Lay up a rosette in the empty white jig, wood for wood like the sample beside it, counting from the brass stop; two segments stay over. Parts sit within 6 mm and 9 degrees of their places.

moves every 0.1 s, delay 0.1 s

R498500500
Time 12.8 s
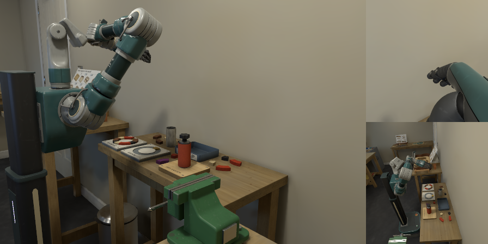C513 R446506591521566572597478491096t515488623i521606624m504606625r487607622l472604602e466480497

hold
Ri501500500r500489501l500498501
Ri502500500m501500500r500458494l502476507
Ri502500500m502500500r502437467l506446496
Rm502500500r503449447l507439468
Rr502477457l505461455
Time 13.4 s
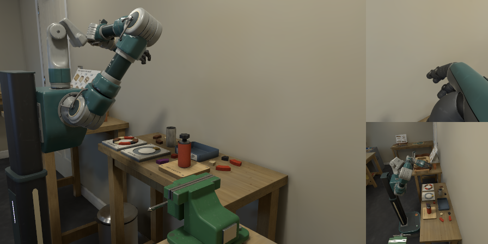C513 R446506591521566572597478491096t515488623i523605624m505606625r488562613l474577609e466480498

Rl501489465
Rr500500496l500500486
Rr500500498l501500497
R498498500r500500498l501500498
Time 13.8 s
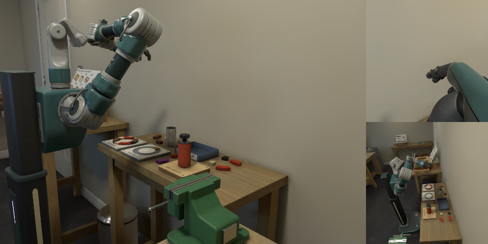C513 R446506591521566572597478491096t515488623i523606624m506606625r490539570l478538563e466480498

R498495500r500500498e501496499
R498490500r500500498e501490499
R498485500r500500498l500500498e501484500
R498481500e501481500
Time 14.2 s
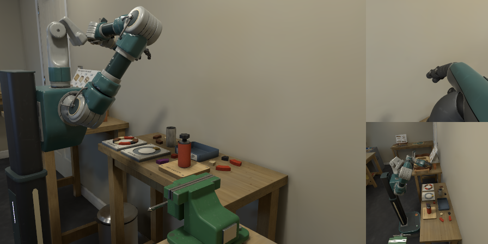C513 R446504591521566572597478491096t515488623i523606624m506606625r490539568l479538562e466478497

R498476500e501479499
R498472500r500501499l500501499e500478498
R498473500e500478498
R498476500e501479499
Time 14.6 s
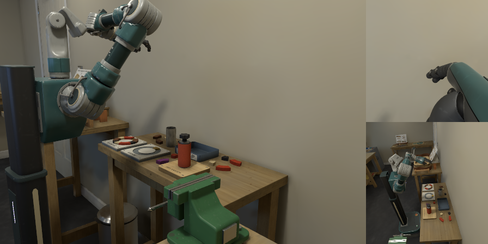C513 R446494591521566572597478492096t515488623i523606624m506606625r490540567l479539560e466470497

R498478500e501479500
R498478500e501479500
R498480500e501479499
R498479500e501479499
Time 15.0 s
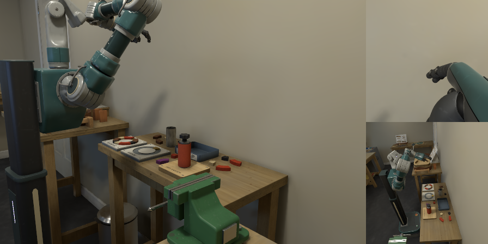C513 R446483591521566572597478491096t515488623i523606624m506606625r490540566l479539559e466459497

R498479500e501479499
R498477500e501479499
R498478500e501479499
R498479500e501479500
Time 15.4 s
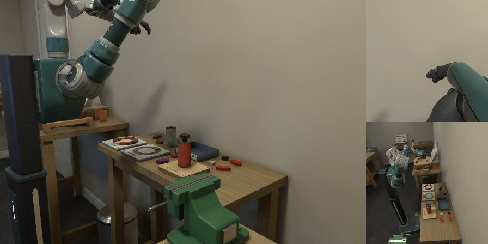C513 R446475591521566572597478491096t515488623i523606624m506606625r490540566l479539559e465450497

R498479500e501479499
R498479500e501479499
R498478500e501479499
R498478499e501479500
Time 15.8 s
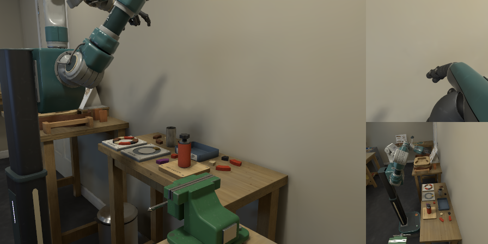C513 R446466591521566572597478491096t515488623i523606624m506606625r490540566l479539559e465441497

R498478500e501479500
R498479500e501479500
R498478500e501479499
R498478500e501479499
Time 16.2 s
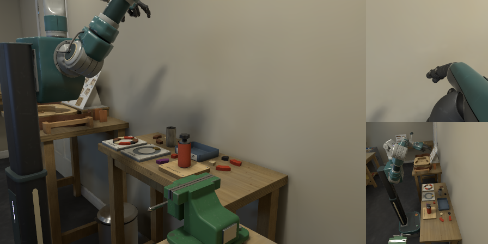C513 R446458591521566572597478491096t515488623i523606624m506606625r490540566l479539559e466434497

R498478500e501479499
R498478500e501479500
R498479500e501479500
R497482500e501479500
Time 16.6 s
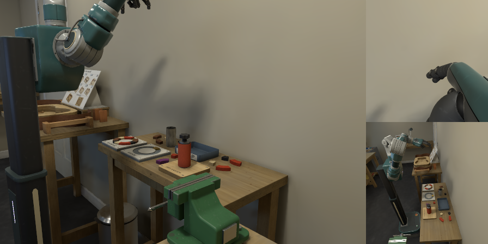C513 R446449591521566572597478491096t515488623i523606624m506606625r490540566l479539559e466425497

R497487500e501481500
R498491500e501488500
hold
hold
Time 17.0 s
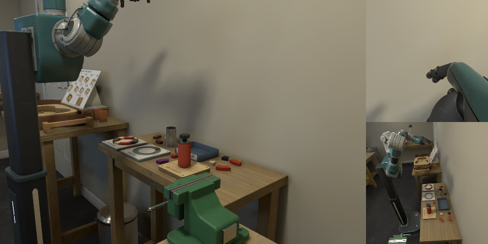C513 R446443591521566572597478491096t515488623i523606624m506606625r490540566l479539559e466418497

hold
hold
R497501500500499501500
R496505502499499503500
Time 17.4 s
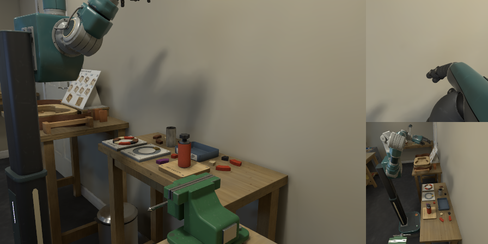C513 R446443591521566572597478491096t515488623i523606624m506606625r490540566l479539559e466418497

R496509503499498505500
R495513505499497507500
R494516505498496510500
R492519505498496512500
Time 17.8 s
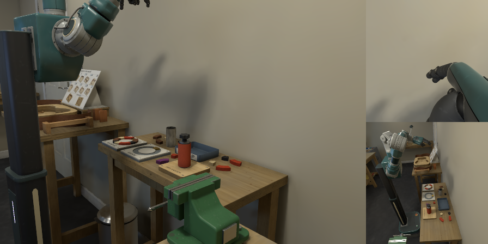C513 R445448592513568572599486495096t515488623i523606624m506606625r490540566l479539559e468419499

R490522506497495514500
R488525506497495517500
R487527506497495519500e522521510
R485528505497495521500e524524510
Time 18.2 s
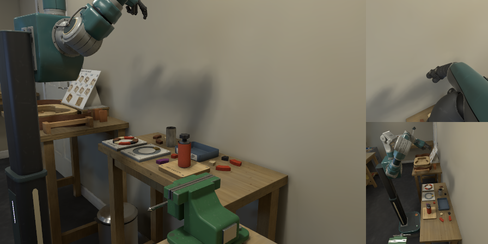C513 R441458595493572569600508502096t515488623i523606624m506606625r490540566l479539559e474424501

R483529504496495524500e524526509
R481528502496495526500e524528507
R479527500496495528500e524532507
R477526499495496530500e524535506
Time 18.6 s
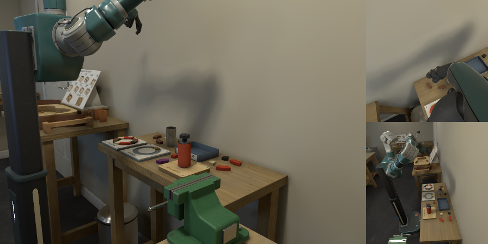C513 R433469596464567565591541507096t515488623i523606624m506606625r490540566l479539559e483434505

R477523498494498532500e523538505
R476520497494499533500e522540504
R477516496494500535500e522543501
R478512495493501536500e521546499
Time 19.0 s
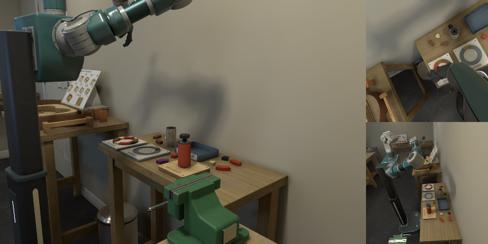C513 R423478595435548559563578505096t515488623i523606624m506606625r490540566l479539559e492449508

R481509494492503537500e518548497
R484505495491504539500e516549493
R488501495490506540500e513549490
R493498496490507540500e511552487
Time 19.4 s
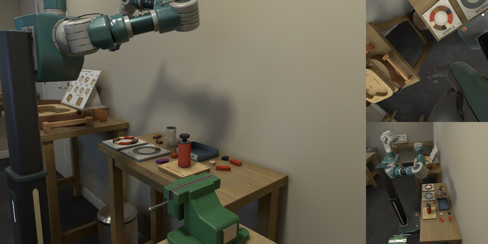C513 R416480593421511560506599491096t515488623i523606624m506606625r490540566l479539559e501472506

R498497497489508540500e507552486
R503496499487509540500
R509496500486510540500e502549479
R515498501486512540500e498546476
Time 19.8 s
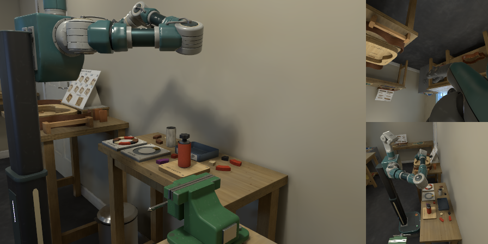C513 R417477592430482569456587478096t515488623i523606624m506606625r490540566l479539559e503487501

R521501503485512539500e496545474
R525503504484513538500e494541472
R529508504483513538500e491539470
R533512504482514537500e489534468
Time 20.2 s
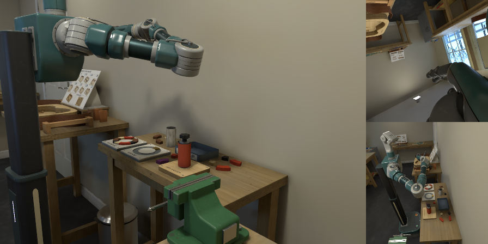C513 R428477594459468585414545476096t515488623i523606624m506606625r490540566l479539559e502504491

R535518503482514536500
R536523502482514535500
R536528501482515533500
R535532499481515532500
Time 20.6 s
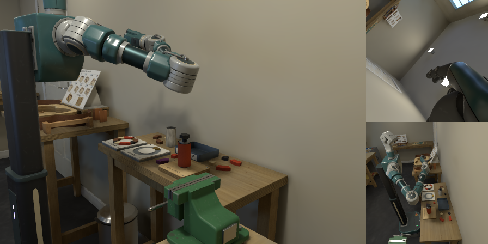C513 R444485595492479597401490490096t515488623i523606624m506606625r490540566l479539559e497516478

R533536497481514531500
R531539494481514529500
R529541492482514528500
R526542489482514526500
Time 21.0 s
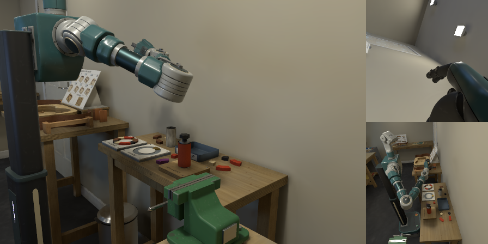C513 R461503593517512598418446520096t515488623i523606624m506606625r490540566l479539559e489522463

R523544487482514525500
R519543485482513523500
R516543484483512521500
R513541483484511519500
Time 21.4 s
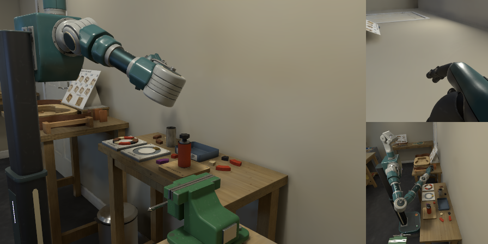C513 R470520588524539589442432545096t515488623i523606624m506606625r490540566l479539559e485523455

R510539482485511518500
R507537481485511517500
R505534481486510515500
R503530482487508513500
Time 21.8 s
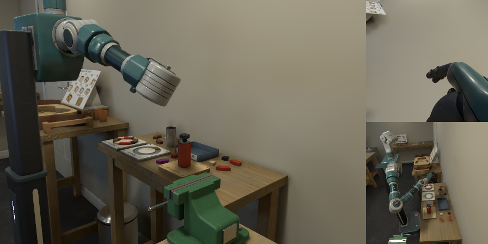C513 R475539579523565573472433569096t515488623i523606624m506606625r490540566l479539559e481520446

R501527483489507511500
R500524484490507510500
R499521485491506509500e495495491
R499517487492505507500e496496493
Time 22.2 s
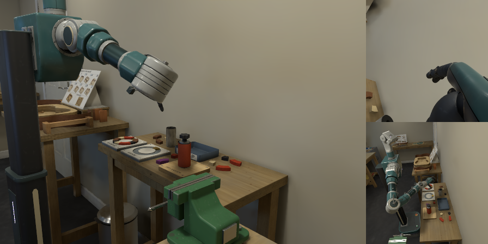C513 R475550572518578560489441580096t515488623i523606624m506606625r490540566l479539559e479518442

R499514490494504505500
R498510493495503504500
R498506495497502503500
R498503497498501501500
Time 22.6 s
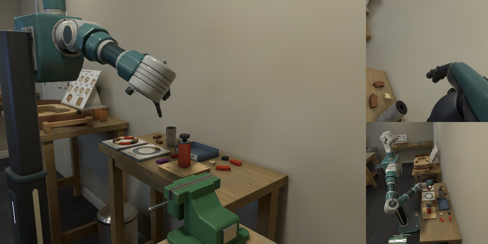C513 R475554568515583554496446584096t515488623i523606624m506606625r490540566l479539559e478517441

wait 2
R498499501500500500500
hold
R499500501
R507500501500503500500
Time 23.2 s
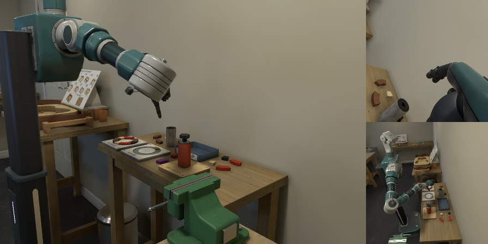C513 R475555568515583553497446584096t515488623i523606624m506606625r490540566l479539559e478517441

R524500501499508498500
R546499499498514497500e494510499
R566499495497521497500e491516499
R580499485497527498500e488520500
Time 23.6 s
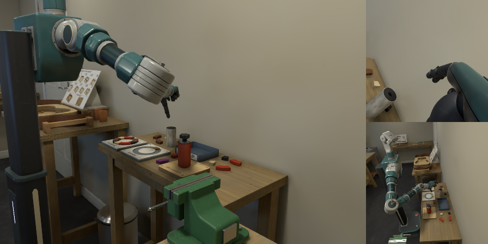C513 R489555567524584549507448585096t515488623i523606624m506606625r490540566l479539559e477519441

R588499473496531499500e486522500
R588501459495533502500e484523500
R580504449495533505500e484522500
R567507445496530506500e484520500
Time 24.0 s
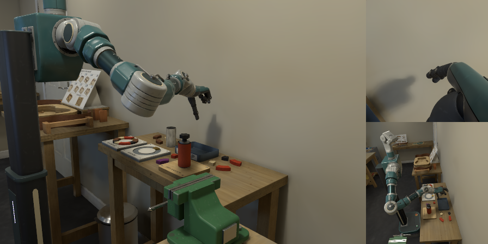C513 R529556551540588528549454574096t515488623i523606624m506606625r490540566l479539559e471529441

R550507448497525506500e486517500
R532507458497519505500e489513500
R516504474498511503500e493508500
R505502489499505501500e497503500
